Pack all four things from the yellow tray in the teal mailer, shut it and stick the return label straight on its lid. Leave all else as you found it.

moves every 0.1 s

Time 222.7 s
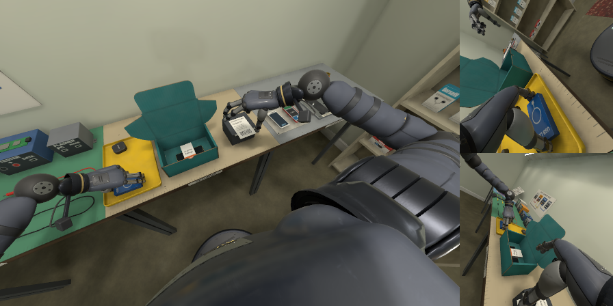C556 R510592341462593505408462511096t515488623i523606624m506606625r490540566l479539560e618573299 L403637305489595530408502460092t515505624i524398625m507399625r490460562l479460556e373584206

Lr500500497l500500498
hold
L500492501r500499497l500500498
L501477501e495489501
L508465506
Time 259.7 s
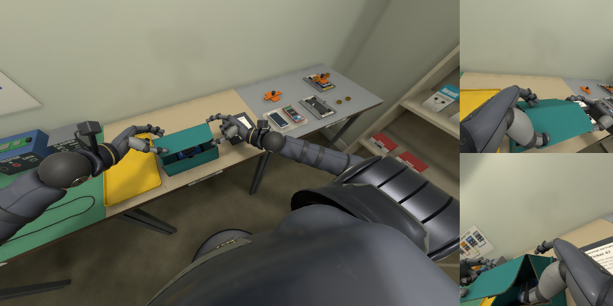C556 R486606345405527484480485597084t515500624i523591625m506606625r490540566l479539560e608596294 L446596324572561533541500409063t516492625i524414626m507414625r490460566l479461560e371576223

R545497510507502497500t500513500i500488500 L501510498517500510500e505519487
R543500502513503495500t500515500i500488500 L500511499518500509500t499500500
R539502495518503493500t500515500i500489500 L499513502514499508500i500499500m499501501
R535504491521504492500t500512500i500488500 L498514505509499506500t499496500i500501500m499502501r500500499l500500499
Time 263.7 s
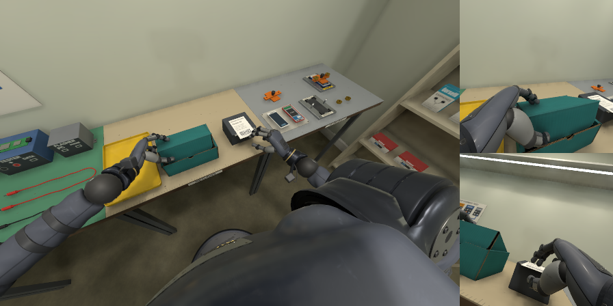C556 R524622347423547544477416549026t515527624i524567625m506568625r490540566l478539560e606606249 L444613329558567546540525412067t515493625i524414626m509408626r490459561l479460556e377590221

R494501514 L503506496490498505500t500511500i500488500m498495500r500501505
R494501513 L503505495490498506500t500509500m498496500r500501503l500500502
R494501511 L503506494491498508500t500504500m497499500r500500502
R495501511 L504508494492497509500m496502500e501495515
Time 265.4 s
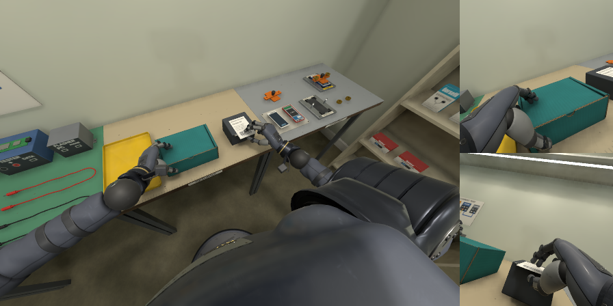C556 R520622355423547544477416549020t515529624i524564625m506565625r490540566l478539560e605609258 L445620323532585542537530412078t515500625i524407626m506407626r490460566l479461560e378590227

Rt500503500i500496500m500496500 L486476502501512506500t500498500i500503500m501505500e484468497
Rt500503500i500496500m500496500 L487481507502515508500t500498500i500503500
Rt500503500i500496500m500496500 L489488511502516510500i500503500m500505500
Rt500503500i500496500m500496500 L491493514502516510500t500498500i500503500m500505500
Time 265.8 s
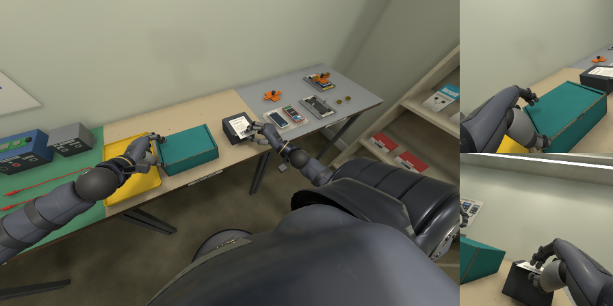C556 R520622355423547544477416549012t515533624i524559625m506560625r490540566l478539560e605609258 L440612326529588538515536408072t515498625i524411626m507412626r490460566l479461560e372577226

Rt500503500i500496500m500496500 L492496515502516510500i500503500m500505500
Rt500503500i500495500m500496500 L492496515502516510500t500498500i500504500m500505500
Rt500503500i500495500m500495500 L492496514503517510500m500505500
Rt500504500i500495500m500501500 L493496514503517510500t500498500i500504500m500505500e497468513
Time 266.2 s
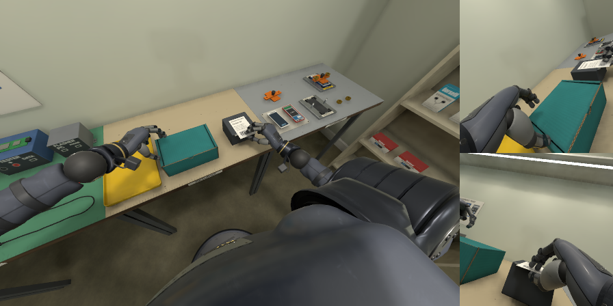C556 R520622355423547544477416549006t515535624i524555625m506557625r490540566l478539560e605609258 L437610331526590535490538408065t515496625i524414626m506417626r490460566l479461560e370567230

Rm500501500 L493496514502516510500i500504500m500505500e499461517
R499496500t500505500 L493496515502516509500t500498500i500504500m500506500e503455522
R496485500t500505500 L494497514502516509500i500504500m500506500
R494474499t501504499i499497499m500497499r500500499l500500499 L493497511502512508500t500498500i500505500m500506500
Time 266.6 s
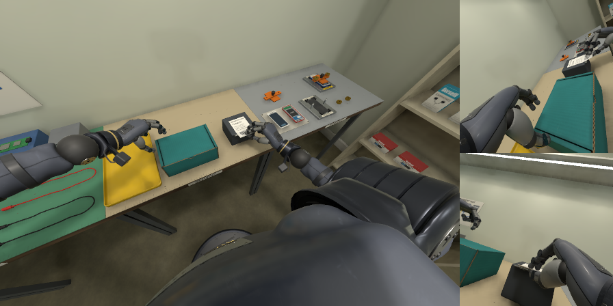C556 R520621355423547544477416549001t515538625i524552626m506558626r490540566l478539560e606609258 L434609337521592533463538416058t515494625i524419626m506424626r490460566l479461560e371548239

R492466498t502508497i498495498m500494498r500500497l500500497 L494497506501506504500i500505500m500506500
R490461497t502512495i498493497m499493497l501500497 Lt500497500i500505500m500506500
R483460495r500500497 L500500499500500500500i500506500m500506500
R473466492t502513495i498492497r500500497l501501497 Lt500497500i500506500m500506500
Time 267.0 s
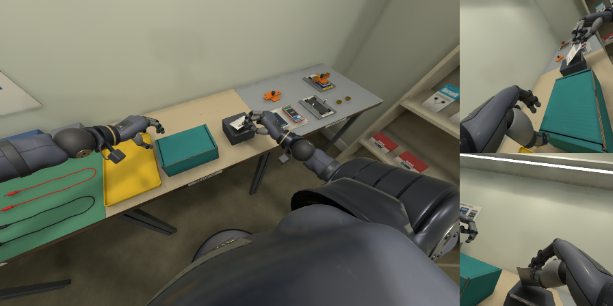C556 R516606354424547544476416549000t515541624i524551625m506555625r490540564l479539557e610604263 L432608339519593532454537420049t515492625i524425626m506432626r490460566l479461560e373540243

R459479489m500495498r500500497 Lt500497500i500506500m500506500
R448490487r500500497 Lt500496500i500506500m500506500
R443496485r500500497l500500498 Lt500495500i500506500m500506500
R442498484l500500498e460532520 Lt500494500i500506500m500506500
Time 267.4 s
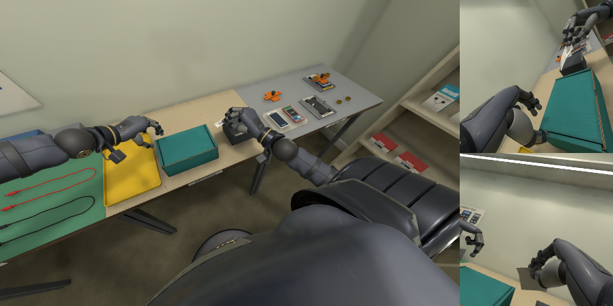C556 R494598348424547544477416549000t514541624i524550625m506555625r490540560l479540554e601612272 L432608339518593532454537420035t515487625i524434626m506440626r490460566l479461560e373540243

R441499484500501500500r500501497l500500498e454531518 Lt500493499i500506499m500506499
R441500484 Lt500492499i500506499m500506499
R442501484t501512495l500501498 Lt500492500i500506500m500506500
R449505485 Lt500494500m500504500
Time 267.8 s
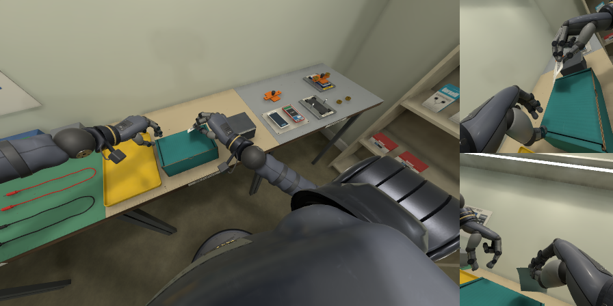C556 R469598342424547545477416550000t514541624i524550625m506555625r490541557l479541552e580624277 L432608339519593532454537420019t515478624i524441625m506448625r490460566l479461560e373540243

R464513488r499501499 Lt500494500i500504500
R482520490 Lt500493500i500506500
R496523490 Lt500494500
R504522489r500502499l500501500 Lt500494500i500505500
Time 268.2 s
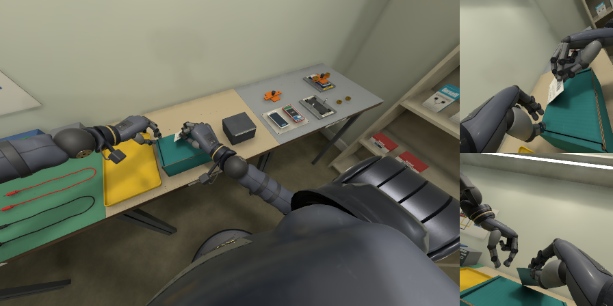C556 R459605337424547545477416550000t514541623i523550625m506554625r490542556l478541551e569629269 L432608339519593532454537420007t515471624i524447626m506450625r490460566l479461560e374540243

R506521489 Lt500494500
R505519490 Lt500494500
R503518492 Lt500494500
R502515495 Lt500494500
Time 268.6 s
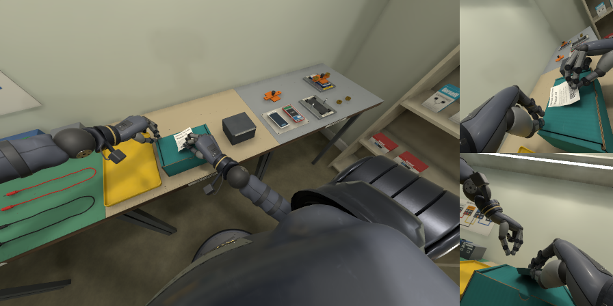C556 R461614333424547545477416550000t514541623i523550625m506554625r490543556l478542551e569629258 L432608339519593532454537420000t515464625i524450626m506450625r490460566l479461560e374540243

Lt500494500
Lt500495500
R501500500 Lt500495498i499502499m500502499r500500499
Lt500493497i499504498m500503498r500500498l500500498
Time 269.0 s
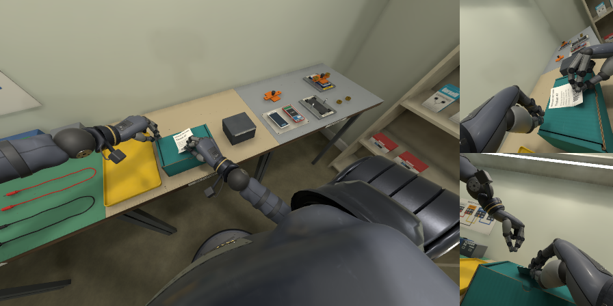C556 R462616332424547545477416550000t514541623i523550625m506554625r490543556l478542551e569629255 L432608339519593532454537420000t515460625i524449626m506449625r490460566l479461560e374540243

R500500500 Lt500497498i499502499m500502499r500500497l500500497
Lt500496499r500500497
R499500500500501500500 Lr500500497l500499498
R498500499500502500500 Lt500496499r500499498l500499498
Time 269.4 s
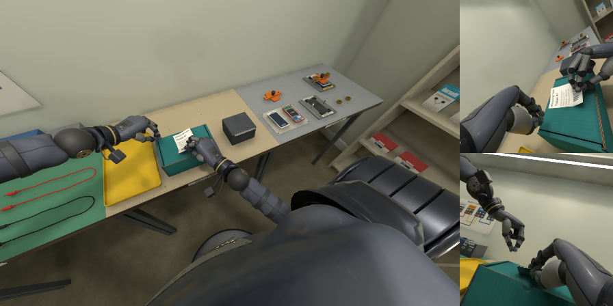C556 R462616332424547545477416550000t514541623i523550625m506554625r490543556l478542551e568629255 L432608339519593532454537420000t515459624i523449625m507450625r490460563l479461556e373540243

R498500498500504500500 Lr500499498
R497500497500504500500
R497500497500503500500
R499500499500502500500
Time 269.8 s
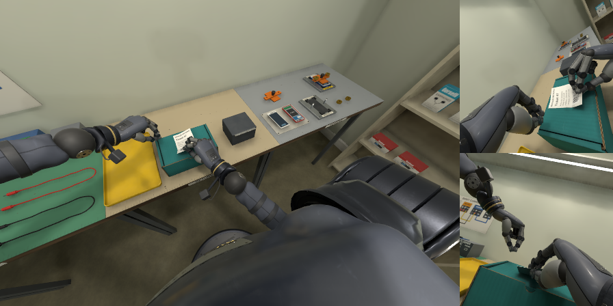C556 R461616331427547549480416551000t514541623i523550625m506554625r490543556l478542551e564630249 L432608339519593532454537420000t515459624i523449626m507450625r490459561l479460555e374540243

hold
hold
hold
L510502506
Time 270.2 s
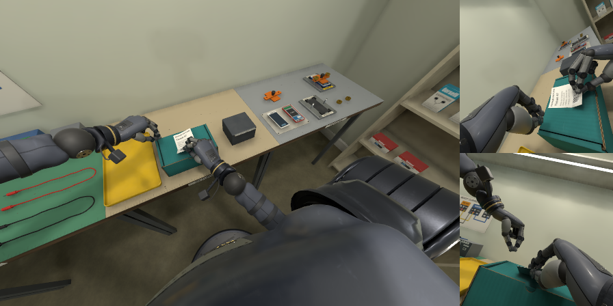C556 R461616331427547549480416551000t514541623i523550625m506554625r490543556l478542551e563630248 L432608339519593532454537420000t515459624i523449626m507450625r490459561l479460555e373540243

L521504513
L528505518
L530505520
L530507520
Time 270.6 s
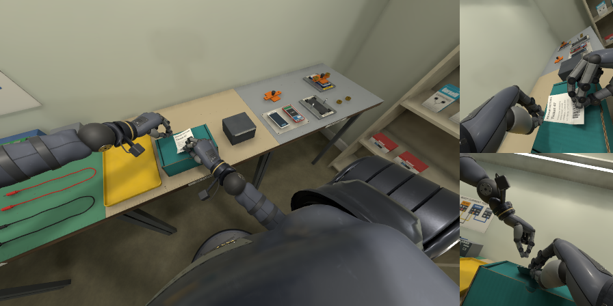C556 R461616331427547549480416551000t514541623i523550625m506554625r490543556l478542551e563630248 L443610346519593532454537419000t515459624i523449626m507450625r490459561l479460555e377550250

Rt501511496 L527510517
L518514512
L509517506
L503516502
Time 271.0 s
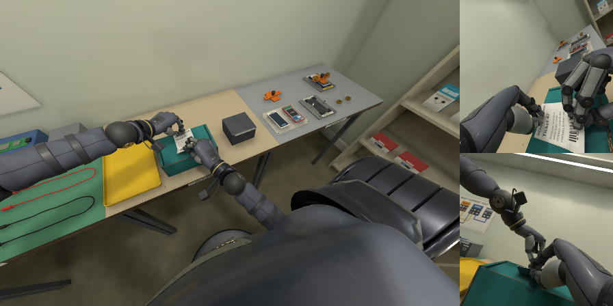C556 R461616331427547549480416551000t514541623i523550625m506554625r490543556l478542551e563630248 L451616351519593532454537419000t515459624i523449626m507450625r490459561l479460555e382558257

L501512499
L502509495t501493498i499505498m499504498
L504507492t501489496i498508497m499507497r500499498l500500499
Rm500498499 L506506487t502490496m499508496r500500497l500499498
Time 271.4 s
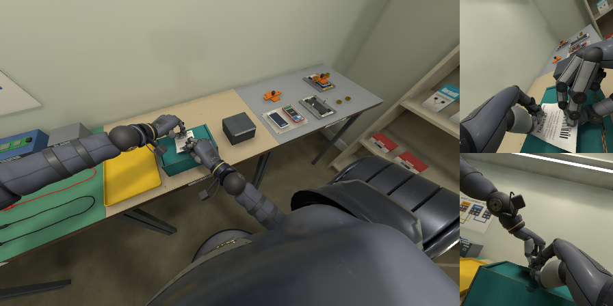C556 R461616331427547549480416551000t514540624i523550625m506553624r490543556l478542551e563630248 L452618350519593533454538420000t514455623i524449626m506448626r490459560l478460555e382562256

L507505484m499507496r500500497
L507506484t502492496r499499497l500499498
L506507487i498507497m499507497l500499498
L504508491t503494496m499507497
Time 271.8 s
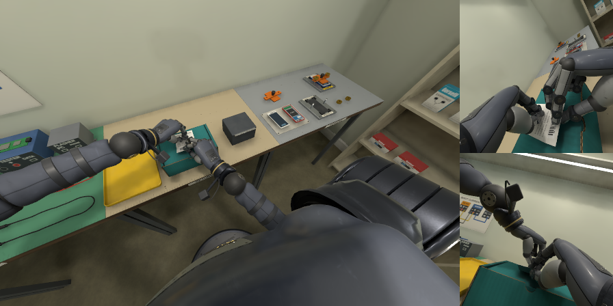C556 R461616331427547549480416551000t514540624i524550625m506553624r490543556l478542551e563630248 L454618345519592533454538420000t514453621i524449626m505448625r490458557l478458552e380566253

L502509495t503494497r500499499
hold
Lt503493498m501507497
hold
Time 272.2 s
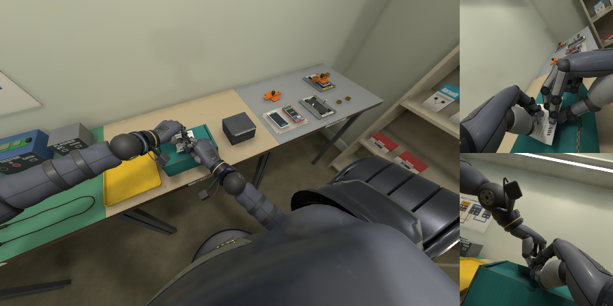C556 R461616331427547549480416551000t514540624i524550625m506552624r490543556l478542551e563630248 L455618345519592534454539420000t514453621i523449625m504448625r490457556l478458551e380567252

Li498507497m501508496
Rt501510497i499494498m500499500 L501509497t502493498i498508497
R500499499t500503499i500498499m500499500
Rt500499500i500501500m500501500
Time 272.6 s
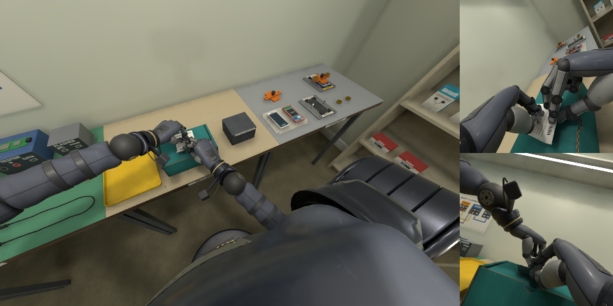C556 R461616331427547549480416551000t514539624i524550625m506552624r490543556l478542551e563630248 L455618345519592534454539420000t514452621i524449626m505448625r490457556l478458551e380567252

Rt500498500i500502500m500503500
R500499500t501497500i500504500m500504500
R500499500t501497500i500505500m500505500
Rt502493499i500511500m500507500r500498504l501498503
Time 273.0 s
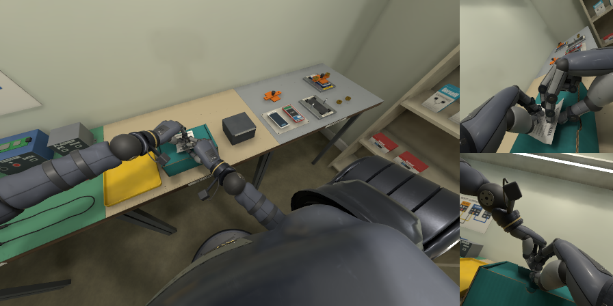C556 R460615331427547549480416551005t512535624i524554625m506556624r490543556l478542551e563630248 L455618344519592534454539420000t514453622i524449626m505448625r490457556l478458551e380567252

Rt503493499m500507501l500499503
Rt504494499r500498507l500499504
Rt504497500r500500504l500499502
Rt505498500r500500504l501497504
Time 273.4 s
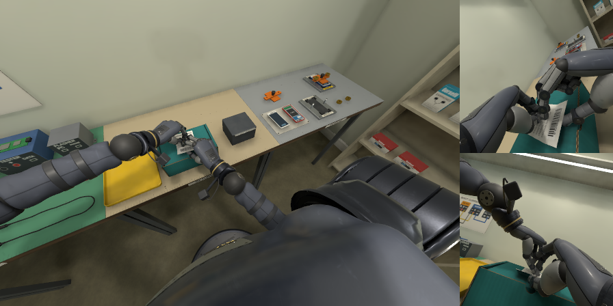C556 R460615332427547549480416551020t513527624i524563625m506563625r490541562l478540555e563630249 L455618344519592534454539420000t514453622i524449626m505448625r490457556l478458551e380567252

Rr500500502l501498503
R500499499t505500500r500500502
R501498498r500500502l500500502
R501498497t504501501
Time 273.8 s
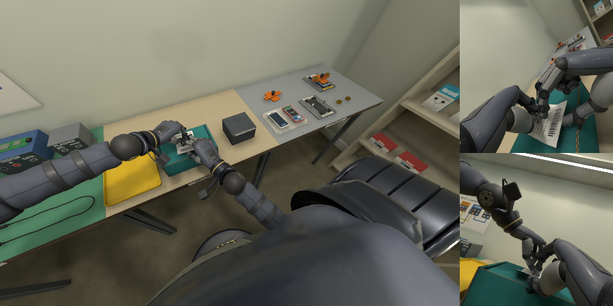C556 R461615331427547550480416551022t515526624i524563625m506563625r490541565l479538558e563630249 L455618344519592534454539420000t514453622i524449626m505449625r490457556l478458551e380567252

R503499493t504502501r500499501
R505499488t504503500l500501501
R507498484t504503500
R508498482 Lm500507497
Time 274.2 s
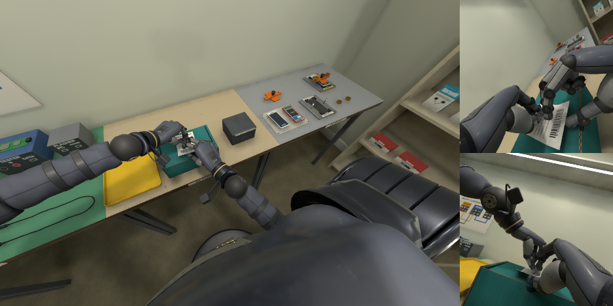C556 R462615328427547549480416551020t516528625i524563625m506563625r490540566l478539560e564629244 L455618344519592533454538420000t515453622i524449626m505450624r490457556l478458551e380567252

R510498484t501503500
R509498488t498502500
R506499494t497501500
hold
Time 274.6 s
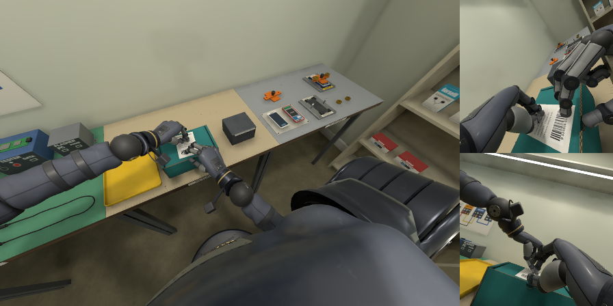C556 R466614322427547549480416551017t516531625i524563625m506563625r490540566l478539560e567626238 L455618344519592534454538420000t515453622i524449626m506450624r490457556l478458551e380567253

hold
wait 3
R499501502
hold
hold
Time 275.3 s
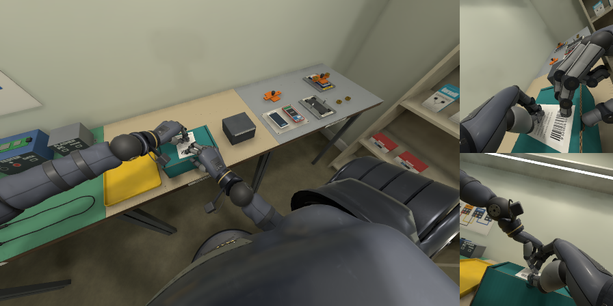C556 R466614322427547549480416551018t515530625i524563625m506563625r490540566l478539560e567626238 L455618344519592534454538420000t515453622i524449626m506450624r490457556l478458551e380567253

hold
R514495507 L502507493
R529488514 L505506486
R538484522e545492532 L508506483
